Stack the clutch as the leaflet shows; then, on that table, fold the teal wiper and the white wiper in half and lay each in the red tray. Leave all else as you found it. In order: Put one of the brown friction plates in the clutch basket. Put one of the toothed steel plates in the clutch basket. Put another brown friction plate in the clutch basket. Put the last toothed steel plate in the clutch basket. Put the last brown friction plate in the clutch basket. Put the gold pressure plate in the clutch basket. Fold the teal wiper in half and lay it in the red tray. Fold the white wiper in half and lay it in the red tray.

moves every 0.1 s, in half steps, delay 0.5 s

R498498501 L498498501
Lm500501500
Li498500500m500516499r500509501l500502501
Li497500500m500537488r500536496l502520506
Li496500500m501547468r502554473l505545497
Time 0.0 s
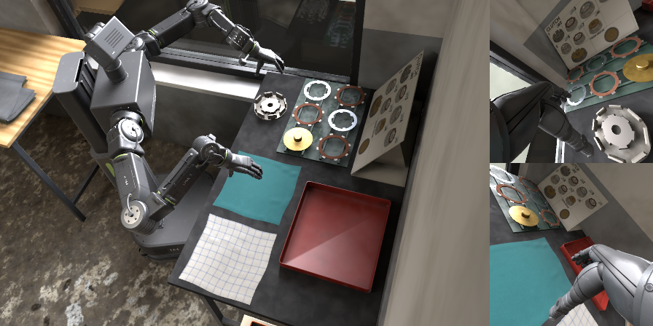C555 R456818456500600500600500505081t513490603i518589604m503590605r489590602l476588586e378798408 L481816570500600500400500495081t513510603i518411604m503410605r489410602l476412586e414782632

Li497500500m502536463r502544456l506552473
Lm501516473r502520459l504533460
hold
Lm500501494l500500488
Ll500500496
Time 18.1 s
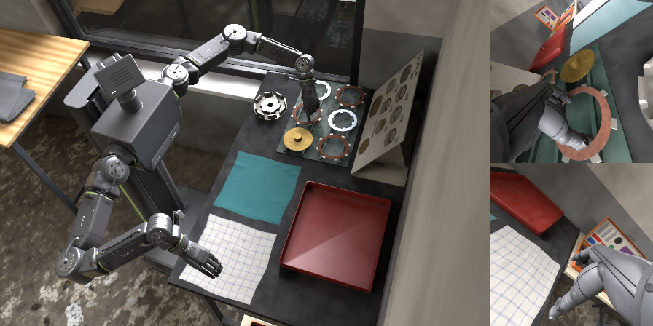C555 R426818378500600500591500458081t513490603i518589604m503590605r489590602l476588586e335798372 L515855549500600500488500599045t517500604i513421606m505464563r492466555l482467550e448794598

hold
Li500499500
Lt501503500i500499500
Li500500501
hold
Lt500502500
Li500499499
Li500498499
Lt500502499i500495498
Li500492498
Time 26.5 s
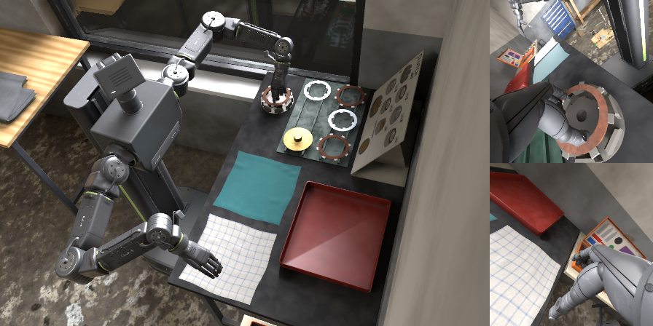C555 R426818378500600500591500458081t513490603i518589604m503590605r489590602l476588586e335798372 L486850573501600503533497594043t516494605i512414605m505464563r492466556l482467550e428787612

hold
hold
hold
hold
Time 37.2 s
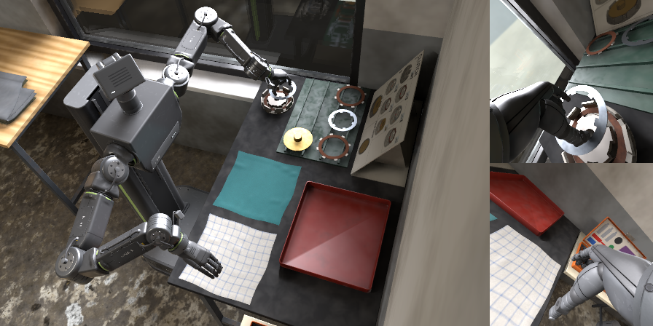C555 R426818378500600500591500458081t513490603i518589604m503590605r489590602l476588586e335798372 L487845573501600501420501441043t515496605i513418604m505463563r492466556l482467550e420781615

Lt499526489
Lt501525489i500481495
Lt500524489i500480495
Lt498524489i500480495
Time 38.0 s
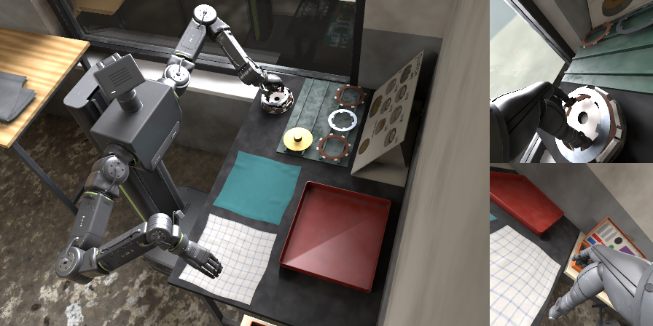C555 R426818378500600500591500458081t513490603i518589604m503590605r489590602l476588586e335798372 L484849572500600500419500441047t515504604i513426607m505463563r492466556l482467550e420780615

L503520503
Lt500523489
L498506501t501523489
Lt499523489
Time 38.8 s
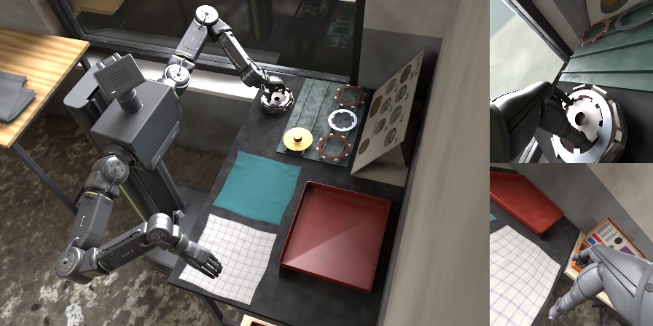C555 R426818378500600500591500458081t513490603i518589604m503590605r489590602l476588586e335798372 L485852573500600500419500441048t514507604i513429606m505463563r492466556l482467550e422781614

hold
Lt500520491
Lt500520491
Lt500520491i500478495
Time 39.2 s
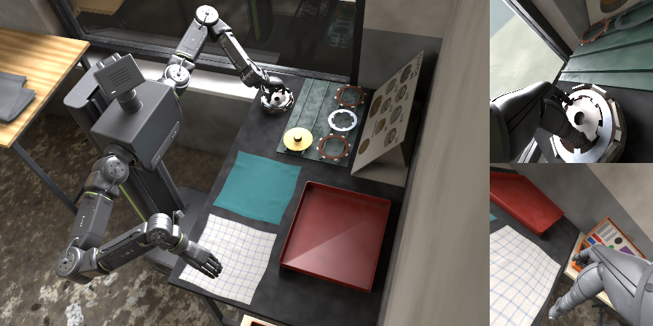C555 R426818378500600500591500458081t513490603i518589604m503590605r489590602l476588586e335798372 L485852573500600500419500441048t514507604i513429606m505463563r492466556l482467550e422781614

Lt500520491
hold
L499496503501498497500t501520492
L501494502t501519492
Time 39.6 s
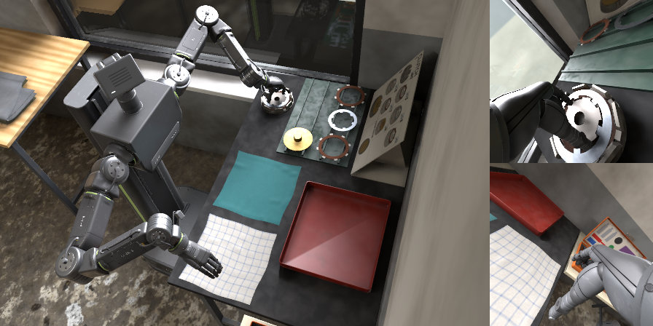C555 R426818378500600500591500458081t513490603i518589604m503590605r489590602l476588586e335798372 L485852573500600500419500441048t514506605i513428606m505463563r492466556l482467550e422781614

L501494502503498497500i500479495
L501494502503498497500t498518492
L501494502502498495500t498518492i500480495
L501496502502498495500t499518493
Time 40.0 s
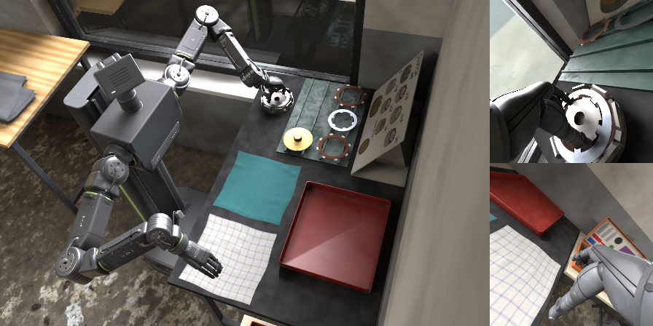C555 R426818378500600500591500458081t513490603i518589604m503590605r489590602l476588586e335798372 L485852573500600500419500441047t515505605i513427606m505463563r492466556l482467550e422781614

L501500502t498517494i500481496
L501504504
Lt500517494
Lt501516494i500483496
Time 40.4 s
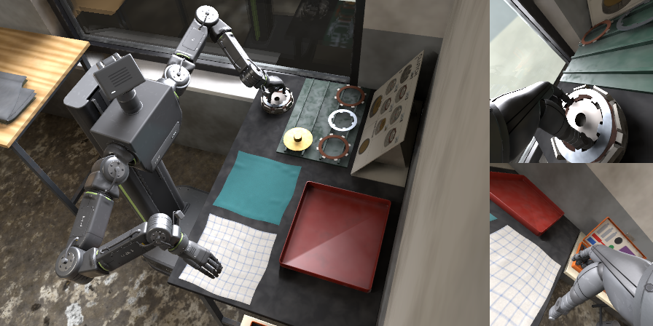C555 R426818378500600500591500458081t513490603i518589604m503590605r489590602l476588586e335798372 L486852573502600502420503440047t515505604i513427606m505463563r492466556l482467550e422781614

Lt501516494
Lt500515495i500484496
Lt501515495
Li501485497
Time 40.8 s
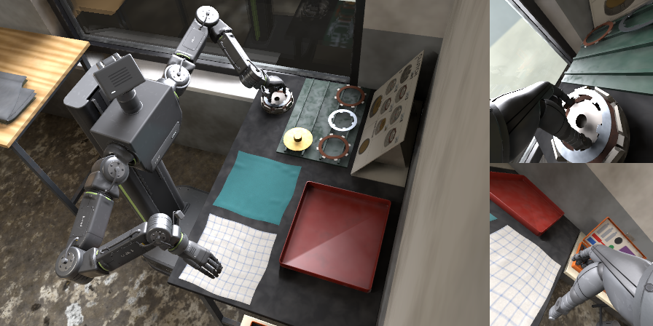C555 R426818378500600500591500458081t513490603i518589604m503590605r489590602l476588586e335798372 L486852573504600503420505440046t513503605i513425606m505463563r492466556l482467550e422781614

Li500486497
Lt500515496
Li500487497
hold
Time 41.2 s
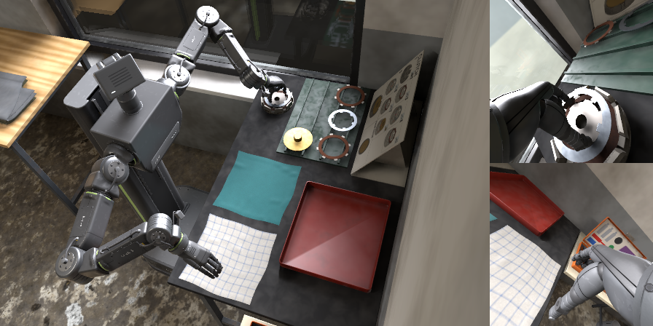C555 R426818378500600500591500458081t513490603i518589604m503590605r489590602l476588586e335798372 L486852574504600503420505440046t515502604i513425606m505463563r492466556l482467550e422781614

Li500488497
Lt499515496i500488498
Lt500514496
L497496499501502502500i499488498
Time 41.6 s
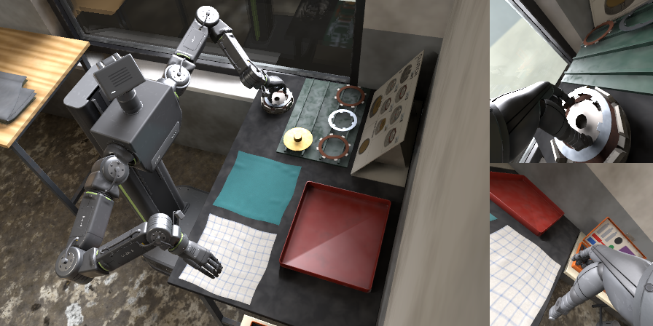C555 R426818378500600500591500458081t513490603i518589604m503590605r489590602l476588586e335798372 L486852574504600503420505440046t516502604i513424606m505463563r492466556l482467550e422781614

L497496499499502503500t499514495
L497494499497502503500
L498494501497502503500t500514496
Lt500513496
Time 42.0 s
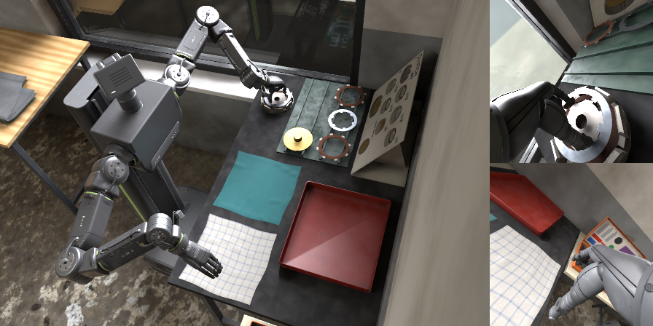C555 R426818378500600500591500458081t513490603i518589604m503590605r489590602l476588586e335798372 L486852574504600503420505440046t516503605i514426606m505463563r492466556l482467550e422781614

L496496499499502503500i500488498
L496498499499502503500
L495502498
L495504498t500513496
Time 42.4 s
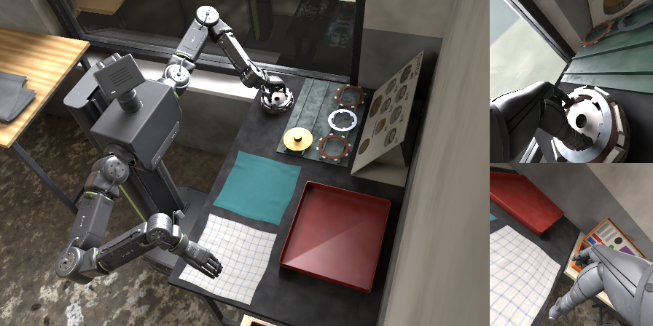C555 R426818378500600500591500458081t513490603i518589604m503590605r489590602l476588586e335798372 L486852573502600502420503441046t515503604i513426606m505463563r492466556l482467550e422781614

L495506498t500512496
hold
Lt500512497i500488497
L498500501t500511497
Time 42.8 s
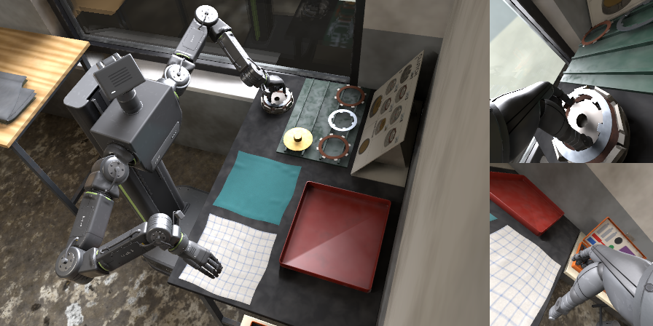C555 R426818378500600500591500458081t513490603i518589604m503590605r489590602l476588586e335798372 L486851573501600501419501442046t516503604i513425607m505463563r492466556l482467550e421781614

Li500487497
Lt500511497
Lt500511498i500488498
Lt500511498
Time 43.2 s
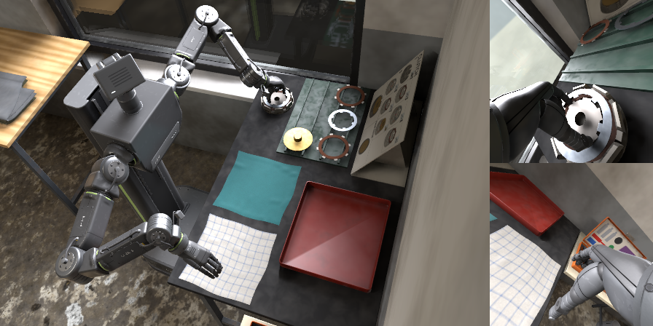C555 R426818378500600500591500458081t513490603i518589604m503590605r489590602l476588586e335798372 L485852573500600501419501442046t516503604i513425607m505463563r492466556l482467550e422781614

Lt500511498i500489498
Lt499511497
Lt499512496
Lt498509498i500492499
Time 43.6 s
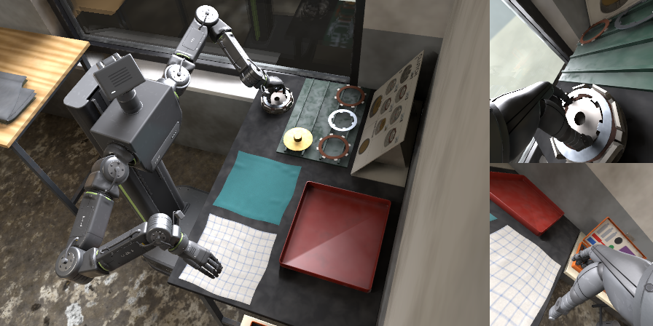C555 R426818378500600500591500458081t513490603i518589604m503590605r489590602l476588586e335798372 L485852573500600501419501442046t516502604i513424606m505463563r492466556l482467550e422781614

Lt497497499i499501499
Lt497496500i499505499
Lt498491500
Lt500488500i501507500m500500499r500500499l500500499
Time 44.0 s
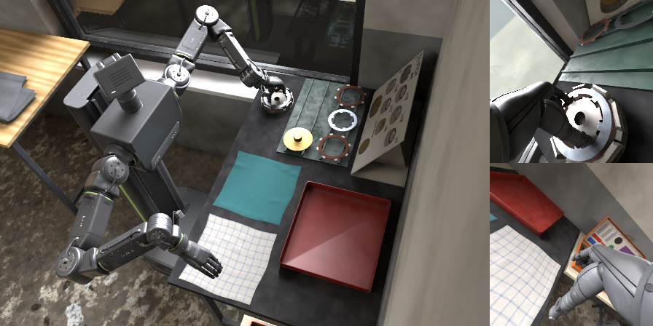C555 R426818378500600500591500458081t513490603i518589604m503590605r489590602l476588586e335798372 L485852573500600501419501442045t516501605i513423607m505463563r492466556l482467550e422781614

Lt501470496i502524496m500500497r500500498l500500498
Lt500502500i500497500m500500499r500500499l501500500
Lt499502500i499497500m500500501r500500501l500500501
Lt499513501i499488501
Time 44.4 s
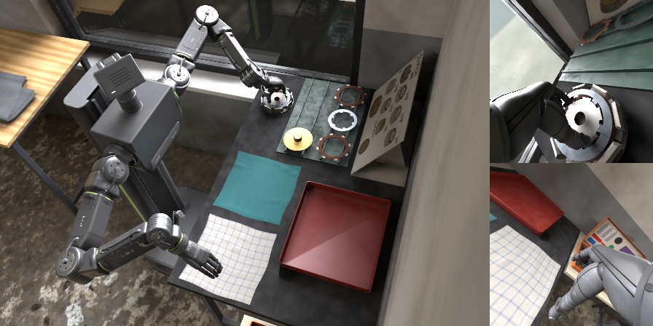C555 R426818378500600500591500458081t513490603i518589604m503590605r489590602l476588586e335798372 L485852573500600501419501442041t513498604i512427606m505463563r492466556l482467550e422781614

hold
Lt500504500
hold
hold
